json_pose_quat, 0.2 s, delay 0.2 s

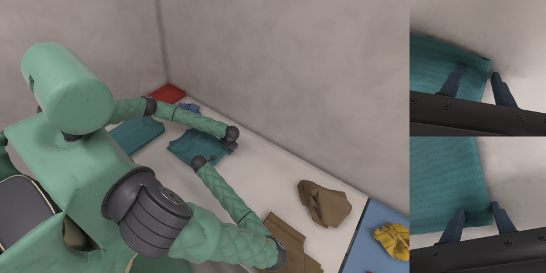R 555 30 21, 37 18 -91, 0 -98 -20, 49. L 773 27 21, 13 19 -97, -1 -98 -19, 50. Base. Camera -3 -470 1124, 51 45 -73, 66 -75 0
{"right": {"position": [0.555, 0.030, 0.021], "rotation": [0.097, -0.977, 0.020, -0.188], "gripper": 0.049}, "left": {"position": [0.773, 0.027, 0.021], "rotation": [0.095, -0.993, 0.009, -0.066], "gripper": 0.050}, "base": [0.000, 0.000, 0.000]}

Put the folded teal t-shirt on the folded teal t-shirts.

{"right": {"position": [0.555, 0.030, 0.019]}, "left": {"position": [0.773, 0.028, 0.019]}}
